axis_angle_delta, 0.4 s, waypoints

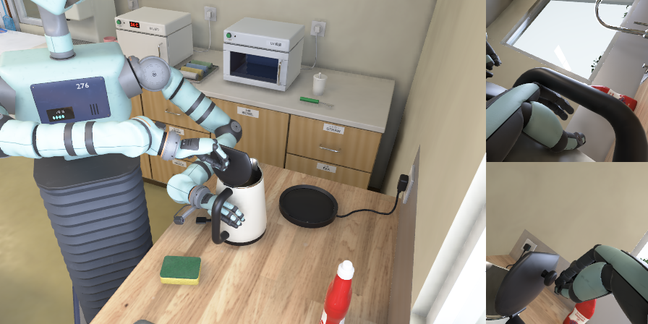R 485 302 281, 4 57 -82, 47 72 52, 0, tips 12 34 104, 18 42 105, 4 41 105. L 507 335 105, 66 59 -47, -56 -4 -83, 31, tips 12 -18 105, 18 -61 106, 3 -61 105. Camera 1164 61 796, -75 33 -57, 38 92 3

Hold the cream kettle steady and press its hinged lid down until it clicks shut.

right position: -3.4 3.8 0.1; rotation: 0.73 -0.59 0.35 0.1; thumb: 0.0 0.3 -0.1; index: 0.1 -0.2 0.0; middle: 0.0 -0.1 0.0
left position: -0.1 -0.1 0.2; rotation: 0.45 0.89 0.02 1.6; gripper: 3.6; thumb: -0.8 0.4 -0.1; index: 0.0 -0.1 -0.1; middle: 0.0 -0.1 0.0
